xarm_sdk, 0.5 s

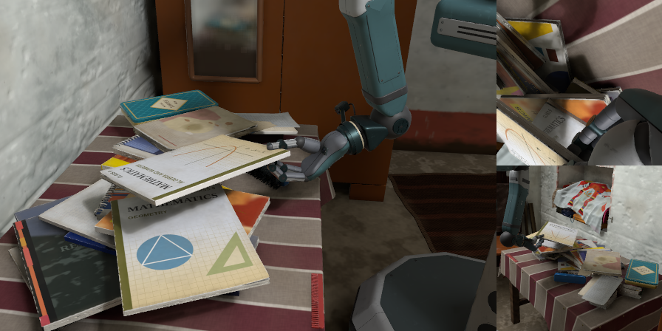R 263 441 726, 46 84 28, -1 32 -95, 5, tips 15 36 124, 19 55 125, 4 56 125. Camera -323 965 1122, 69 -55 -47, -62 -78 0
arm.set_servo_cartesian([263.2, 440.6, 725.6, -73.3, 9.2, -25.7])
arm.set_gripper_position(40)
arm.move_thumb(14.7, 36.2, 124.4)
arm.move_index(18.9, 55.2, 124.9)
arm.move_middle(4.1, 56.2, 124.7)

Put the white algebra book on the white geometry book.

arm.set_servo_cartesian([211.8, 464.3, 694.2, -79.9, 8.4, -20.0])
arm.set_gripper_position(0)
arm.move_thumb(18.7, 70.0, 107.4)
arm.move_index(19.7, 34.9, 115.6)
arm.move_middle(4.5, 49.2, 121.7)
